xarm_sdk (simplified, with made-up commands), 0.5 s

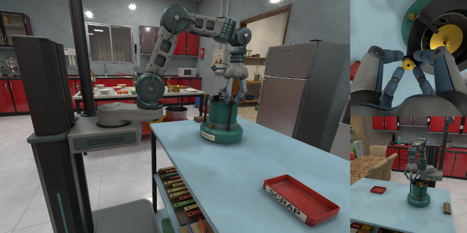R 586 -129 235, 0 0 -100, 99 10 0, 35, tips 0 -27 157, 27 0 158, 0 27 158, -27 0 157. Base. Camera 72 -758 374, 33 90 -29, 94 -34 2
arm.set_servo_cartesian([585.5, -128.9, 235.1, 179.9, 0.2, 95.8])
arm.set_gripper_position(183)
arm.move_thumb(0.0, -26.9, 157.1)
arm.move_index(27.0, 0.0, 157.5)
arm.move_middle(0.0, 26.7, 157.9)
arm.move_ring(-27.2, 0.0, 157.3)
base.move(0.0, 0.0, 0.0)

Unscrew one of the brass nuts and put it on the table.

arm.set_servo_cartesian([585.4, -129.2, 235.0, 180.0, 0.2, 31.8])
arm.set_gripper_position(182)
arm.move_thumb(0.0, -26.9, 157.0)
arm.move_index(27.8, 0.0, 157.6)
arm.move_middle(0.0, 26.5, 157.9)
arm.move_ring(-27.3, 0.0, 157.4)
